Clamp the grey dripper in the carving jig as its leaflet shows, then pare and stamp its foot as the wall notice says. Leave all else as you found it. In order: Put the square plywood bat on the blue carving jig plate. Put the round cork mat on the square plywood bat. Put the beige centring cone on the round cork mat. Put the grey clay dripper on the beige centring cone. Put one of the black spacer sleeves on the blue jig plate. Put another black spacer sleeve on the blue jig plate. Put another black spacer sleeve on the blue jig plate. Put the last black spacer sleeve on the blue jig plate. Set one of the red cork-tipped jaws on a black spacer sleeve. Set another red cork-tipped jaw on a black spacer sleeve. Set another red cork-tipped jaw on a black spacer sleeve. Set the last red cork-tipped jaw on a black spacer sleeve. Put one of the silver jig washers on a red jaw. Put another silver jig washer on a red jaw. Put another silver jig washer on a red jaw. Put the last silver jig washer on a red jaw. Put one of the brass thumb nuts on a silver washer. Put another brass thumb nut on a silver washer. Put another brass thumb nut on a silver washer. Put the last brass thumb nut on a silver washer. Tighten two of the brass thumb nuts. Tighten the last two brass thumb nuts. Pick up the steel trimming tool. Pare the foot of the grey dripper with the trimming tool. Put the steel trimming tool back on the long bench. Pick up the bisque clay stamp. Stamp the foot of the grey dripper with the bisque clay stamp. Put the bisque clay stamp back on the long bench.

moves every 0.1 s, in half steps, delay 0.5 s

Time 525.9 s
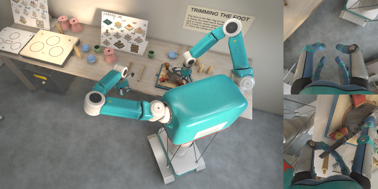C559 R579775452503600498564500577008t500490611i592500612m500511612r412500615e627669460 L468768421500600500599500487039t500527623i527500623m500474623r474500623e443696356

R485500617502390498500e529608540
R460498608503392496500e482578531
R441498598504394499500
R420498584504392499500
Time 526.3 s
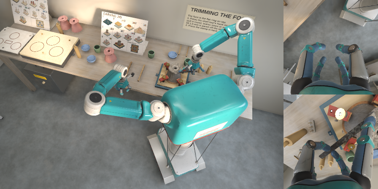C559 R594776470504600500488500599008t500490612i592500612m500511611r412500615e651679470 L468768421500600500599500487039t500527623i527500623m500474623r474500623e443696356

R402500570504390499500
R388498549504390499500
R380498527504390501500e383528495
R377498502504390501500
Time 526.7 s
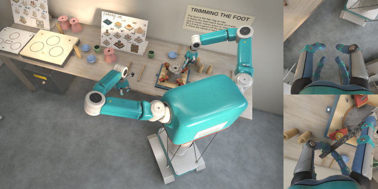C559 R592776494502600503421500561008t500490611i593500612m500511612r412500615e659700478 L468768421500600500599500487039t500527623i527500623m500474623r474500623e443696356

R378496479506390501500
R387498455504390503500
R395498434504388503500e418512469
R411498413504388503500e438500473
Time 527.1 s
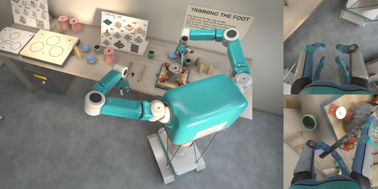C559 R573776509500600503401500486008t500490611i593500612m500511612r412500615e640709481 L468768421500600500599500487039t500527623i527500623m500474623r474500623e443696356

R427496398501390504500
R452498386499390504500
R473498380501390504500
R490498388501406504500e502494502
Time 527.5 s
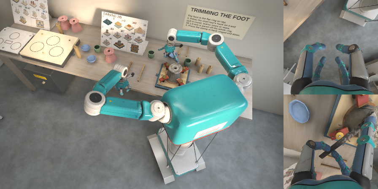C559 R549776506497600501442499419008t500490611i593500612m500511612r412500615e618715477 L468768421500600500599500487039t500527623i527500623m500474623r474500623e443696356

R500498398500424502500e502492500
R511498404498432502500e507494504
R524498411498436502500e517496507
R526494430497456504500e515492507
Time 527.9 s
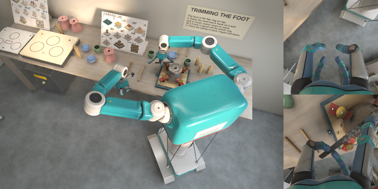C559 R535776486497600498518499402008t500490611i593500612m500511611r412500615e608715472 L468768421500600500599500487039t500527623i527500623m500474623r474500623e443696356

R520488451498478502500
R512482470
R506480481
R504486491
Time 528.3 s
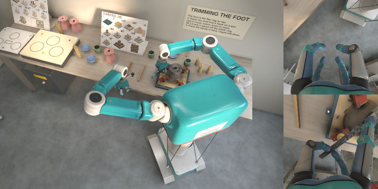C559 R535776465498600497572500430008t500490611i593500612m500511611r412500615e609714472 L468768421500600500599500487039t500527623i527500623m500474623r474500623e443696356

hold
hold
hold
R549496518
